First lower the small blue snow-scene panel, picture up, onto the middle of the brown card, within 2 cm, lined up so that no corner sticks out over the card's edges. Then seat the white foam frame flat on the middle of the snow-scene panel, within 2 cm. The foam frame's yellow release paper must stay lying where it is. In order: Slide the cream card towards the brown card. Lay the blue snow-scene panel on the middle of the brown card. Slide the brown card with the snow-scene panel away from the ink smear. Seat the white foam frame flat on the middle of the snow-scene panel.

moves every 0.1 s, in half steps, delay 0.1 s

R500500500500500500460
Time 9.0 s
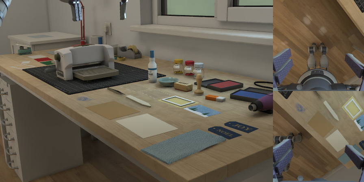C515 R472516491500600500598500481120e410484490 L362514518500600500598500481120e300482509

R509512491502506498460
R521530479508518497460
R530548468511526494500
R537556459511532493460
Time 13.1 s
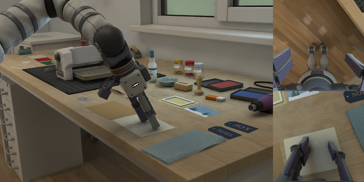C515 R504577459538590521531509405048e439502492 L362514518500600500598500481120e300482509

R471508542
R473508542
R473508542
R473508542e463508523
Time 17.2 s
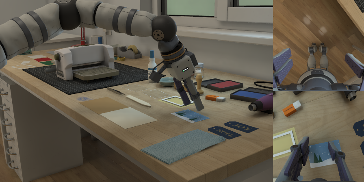C515 R536574480538590522531510406048e451511486 L362514518500600500598500481120e300482509

R500514500e502512504
R500520498e506512501
R500520498
R500514498
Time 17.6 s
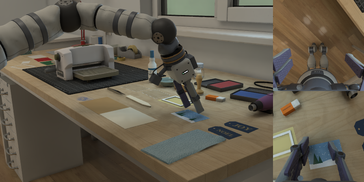C515 R536576480538590521531510405048e451512487 L362514518500600500598500481120e300482509

hold
hold
hold
R497502492500498500500
R496504484500496500500
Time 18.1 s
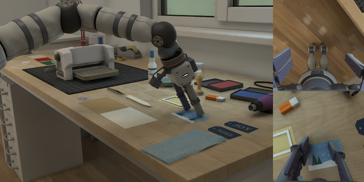C515 R536577480538590521531510405048e451513487 L362514518500600500598500481120e300482509

R492504473500494502500
R489504463498494502500
R488504457498492502500
R488504457500492500500
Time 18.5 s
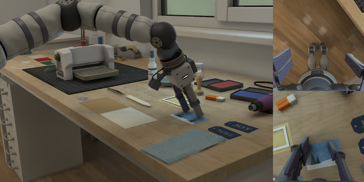C515 R535577475537590523534510406048e452511485 L362514518500600500598500481120e300482509

R488504457500492500500e510494485
R488504457500492502500e510498485
R489504459498492502500
R489504461498494502500
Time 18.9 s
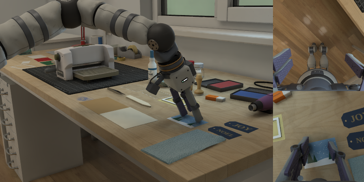C515 R533577465536590526540510409048e454509481 L362514518500600500598500481120e300482509

R492504473498496500500
R498504488500498500500
R499504496
hold
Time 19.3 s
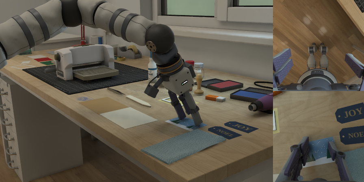C515 R532577461535590526543510410048e455508479 L362514518500600500598500481120e300482509

hold
R498504502500502500500
R495504507500504500500
R495504507500504502500
hold
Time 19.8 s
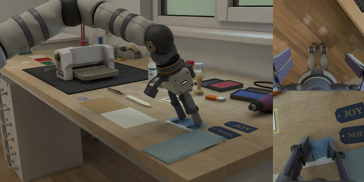C515 R531577461536590526541509410048e455508480 L362514518500600500598500481120e300482509

hold
R500498502
R501492504
R508492513500500500500
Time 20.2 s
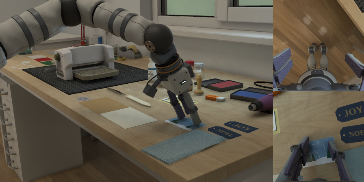C515 R531577462535590525541510409048e454508480 L362514518500600500598500481120e300482509

R513496523
R510506519
R505510507
R495508495
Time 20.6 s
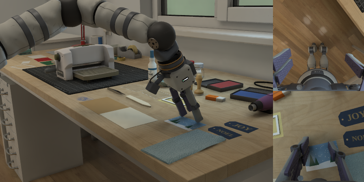C515 R533577465535590525541510409048e454508481 L362514518500600500598500481120e300482509

R487504490
R475504481500502500500
R469504476
R464504472e491492507
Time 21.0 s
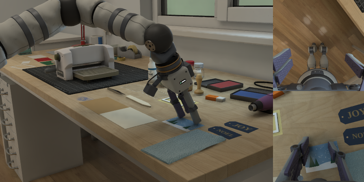C515 R530577463536590525541509409048e453507481 L362514518500600500598500481120e300482509

R464504472
R462504473498502502500
R462504473
R464504472
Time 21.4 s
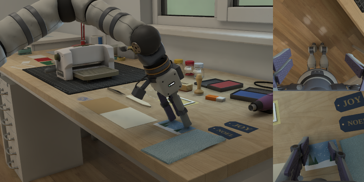C515 R523577458536590525540509409048e451505482 L362514518500600500598500481120e300482509

R464504472
R462504471500502502500
R462504471
R464504472
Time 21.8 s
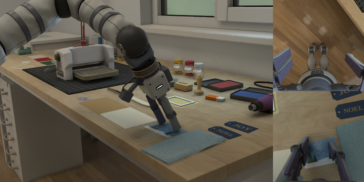C515 R515577452537590525538510408048e449501482 L362514518500600500598500481120e300482509

R464504472e498498500
R462504473498502502500e498502502
R462504473e501510506
R464504472500502502500e505518507
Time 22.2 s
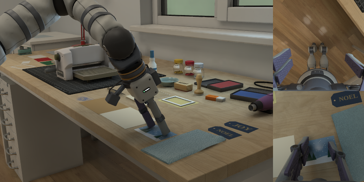C515 R509577447537590524538509408048e449501482 L362514518500600500598500481120e300482509

R464504472e506514503
R464504472
R462504473
R462504473500502502500
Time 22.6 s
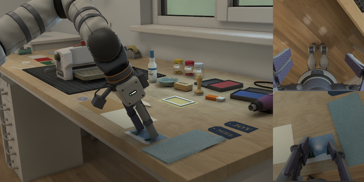C515 R502577441537590524537509408048e449502482 L362514518500600500598500481120e300482509

R464504474
R478504483
hold
hold
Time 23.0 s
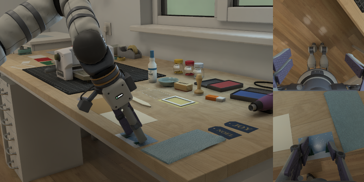C515 R495577436537590524537510407048e450501481 L362514518500600500598500481120e300482509

hold
R498498498
R502494502
R521494520500502500500
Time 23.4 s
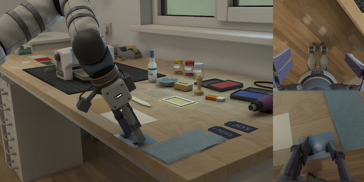C515 R495577436537590524536510407048e450501481 L362514518500600500598500481120e300482509

R537498534500504500500
R530504528
R511510511
R498508496500498500500
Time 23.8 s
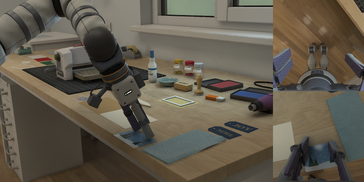C515 R501577441537590523535510407048e448502483 L362514518500600500598500481120e300482509

R489504489500496500500
R480504484500494500500
R473504481500492500500e511506491
R480506486500492502500e509506495
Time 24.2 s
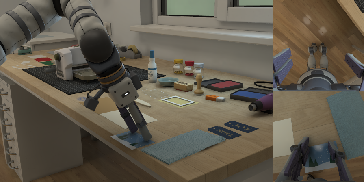C515 R498577439537590524538510408048e449501482 L362514518500600500598500481120e300482509

Re505502495
hold
R498504498
R498504498500500502540
R498498498500500502540
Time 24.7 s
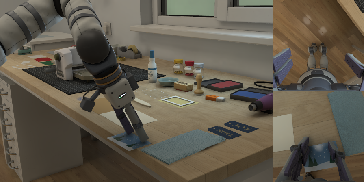C515 R496577438536590525540510409048e450502481 L362514518500600500598500481120e300482509

R496492497498498502540
R485490490494488503540
R471494482491478505540
R463498477489472507519
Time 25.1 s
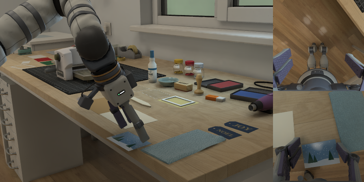C515 R494576437533591525545508411088e450501481 L362514518500600500598500481120e300482509

R465498478489472507500
R478500487493482505500
R491500495
hold
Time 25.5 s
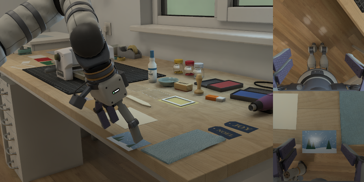C515 R489576433526594524558505419106e451501479 L362514518500600500598500481120e300482509

hold
R500512498
R500522498
R500524498
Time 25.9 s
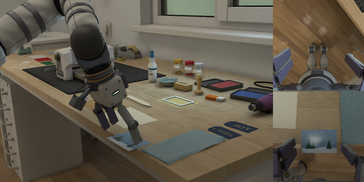C515 R488577433525594524558505419106e451501479 L362514518500600500598500481120e300482509

R498520498498500498500
hold
R500504500500500500500
hold
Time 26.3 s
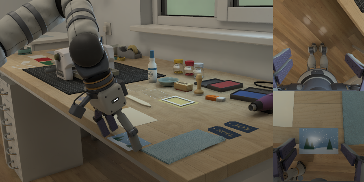C515 R488580432526594523558504419106e452502479 L362514518500600500598500481120e300482509

hold
R500498500500500500490
hold
R500500500
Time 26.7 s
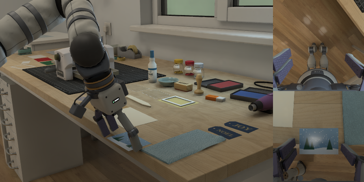C515 R488580432525594523558504419106e452502479 L362514518500600500598500481120e300482509

hold
R502498502e501506504
R507484505e495502509
R513472508
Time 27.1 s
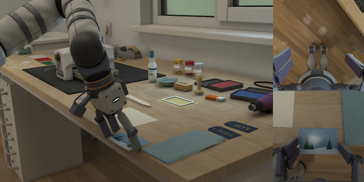C515 R488580433526594523558504419096e452502479 L362514518500600500598500481120e300482509

R509476507
hold
hold
hold
hold
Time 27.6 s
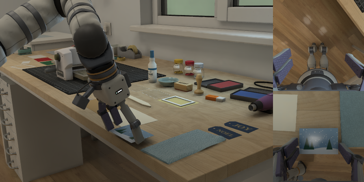C515 R490576434525594523558504419096e451502480 L362514518500600500598500481120e300482509

hold
R502500498
hold
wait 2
Re505516507
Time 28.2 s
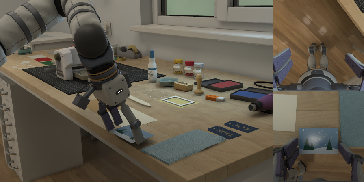C515 R490576434525594523558504419096e451502480 L362514518500600500598500481120e300482509

Re510542519
R500502500e515562522
Re516568518
Re518572512
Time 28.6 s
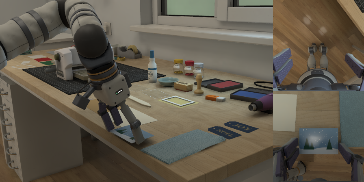C515 R490576434525594523558504419096e453509483 L362514518500600500598500481120e300482509

Re515572510
R500498518e498550518
R500496544e474524536
R499494573e450506553
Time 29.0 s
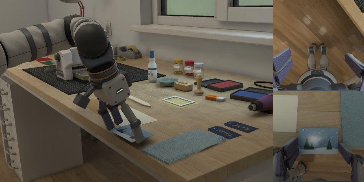C515 R490576436525594523558504419096e455522486 L362514518500600500598500481120e300482509

R498496593500502500500e432504563
R495496603e418510567
R490498608e411510562
R485498603502502500500e412512552
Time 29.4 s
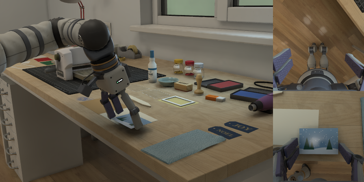C515 R489575455526594522557503418096e441524498 L362514518500600500598500481120e300482509

R479498604e409512544
R471498603e402510539
R463496602502502500500e397510531
R456496596e396510524
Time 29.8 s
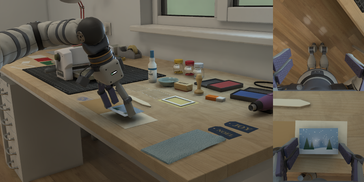C515 R484575477526594522556504417096e421527508 L362514518500600500598500481120e300482509

R448496593e395514516
R442498584500500502500e400512507
R437498577500502500500e405544500
R448504565502502500500e439590494
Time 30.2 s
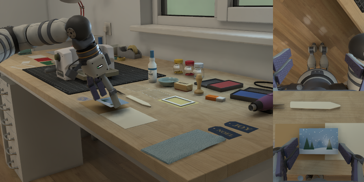C515 R472574495527594521555503416096e399530511 L362514518500600500598500481120e300482509

R466514553e474612489
R484516534e498580488
R494510513e503536494
R500502502
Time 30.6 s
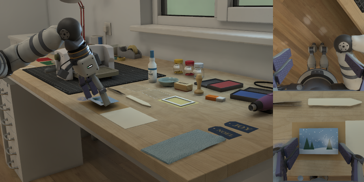C515 R466576505527594521554503416096e390548509 L362514518500600500598500481120e300482509

hold
hold
hold
R500510500495500509500
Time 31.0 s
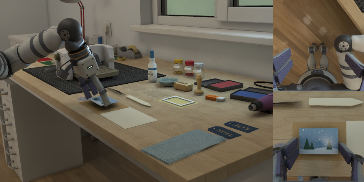C515 R466577505527594522554504416096e390549509 L362514518500600500598500481120e300482509

R500520502492502513500
R500518502493502511500
hold
hold
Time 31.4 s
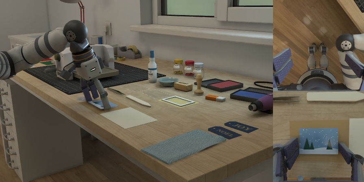C515 R466579505521596518553504415096e393549509 L362514518500600500598500481120e300482509

hold
R500500500500500500508
hold
hold
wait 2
